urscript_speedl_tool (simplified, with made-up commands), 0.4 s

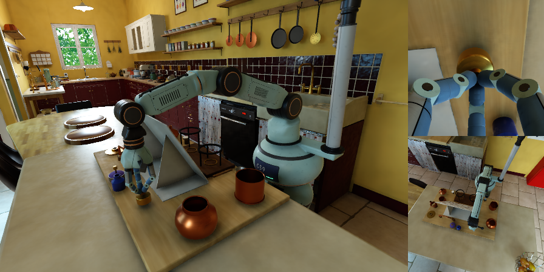R -219 393 607, 0 100 0, -100 0 3, 3, tips 0 -8 146, 8 6 147, -8 6 147. Base. Camera 477, -1 34 94, 100 4 0

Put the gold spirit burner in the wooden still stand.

speedl(in_tool([0.000, 0.001, -0.037, 0.00, 0.00, 0.00]), a=5)
rq_move(244)
set_thumb([0.000, 0.010, -0.007])
set_index([-0.013, -0.007, -0.012])
set_middle([0.013, -0.007, -0.011])
set_base([0.000, 0.000, 0.000])
